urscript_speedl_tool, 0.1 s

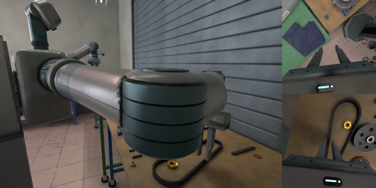R 222 321 457, 0 100 0, -64 0 77, 23. L -388 123 1224, 0 100 0, -17 0 -99, 56. Base. Camera 1188, 0 21 98, 100 1 0

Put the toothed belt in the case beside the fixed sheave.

speedl(in_tool([0.010, 0.004, 0.101, 0.00, 0.00, 0.00]), a=5) # right
rq_move(209) # right
speedl(in_tool([0.000, 0.000, 0.000, 0.00, 0.00, 0.00]), a=5) # left
rq_move(144) # left
set_base([0.000, 0.000, 0.00])
